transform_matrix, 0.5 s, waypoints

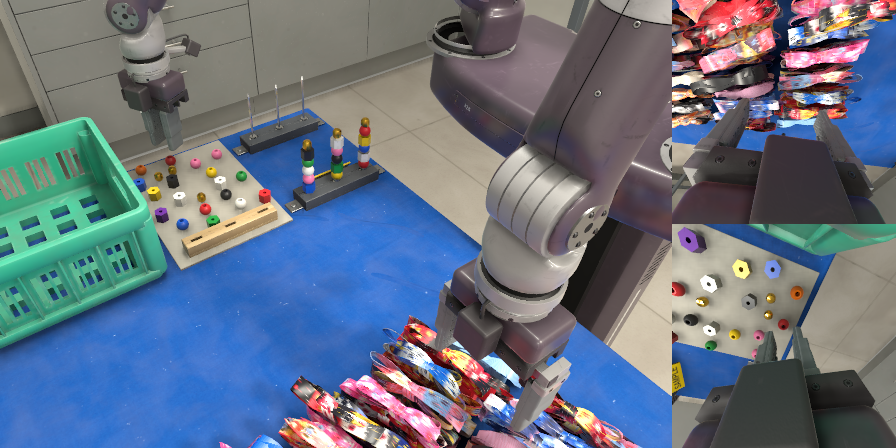R 466 -468 56, 0 0 -100, 50 -86 0, 26. L 373 178 107, 0 0 -100, 0 -100 0, 94. Base. Camera 650 329 566, -41 -61 -68, -83 56 0
right matrix: 0.863 0.505 0.001 0.466 0.505 -0.863 0.002 -0.468 0.002 -0.001 -1.000 0.056; gripper: 0.026
left matrix: 1.000 0.000 -0.002 0.373 0.000 -1.000 0.001 0.178 -0.002 -0.001 -1.000 0.107; gripper: 0.094
base: 0.000 0.000 0.000

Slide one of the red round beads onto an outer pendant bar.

right matrix: 0.720 0.694 0.003 0.467 0.694 -0.720 0.000 -0.468 0.002 0.002 -1.000 0.049
left matrix: 1.000 0.000 -0.001 0.372 0.000 -1.000 0.000 0.179 -0.001 0.000 -1.000 0.107
